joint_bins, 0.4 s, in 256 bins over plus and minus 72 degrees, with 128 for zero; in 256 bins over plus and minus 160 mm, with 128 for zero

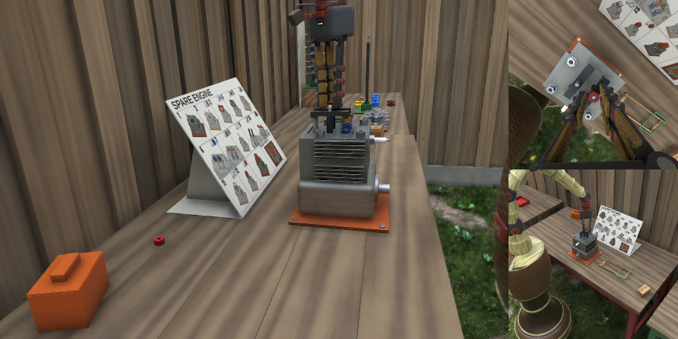R joints 24 6 34 99 0 41 114, 488 -207 245, -1 0 -100, 66 -75 -1, 25. Torso joints 271. Base. Camera 390 629 381, 31 -89 -33, -95 -30 -7

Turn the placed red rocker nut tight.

128 126 127 128 128 130 40 49 128 128 128 128
